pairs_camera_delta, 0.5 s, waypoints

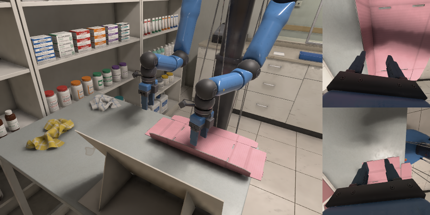R -65 -14 1025, -5 87 50, 50 -41 76, 47. L 154 126 857, -2 85 52, 70 -36 62, 60. Base. Camera 1439, 4 -87 -50

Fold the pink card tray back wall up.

R: position x=+0 y=+0 z=+0 | L: position x=+24 y=-10 z=+17 rotation rx=-1.2 ry=+17.6 rz=+10.6 grip=+10
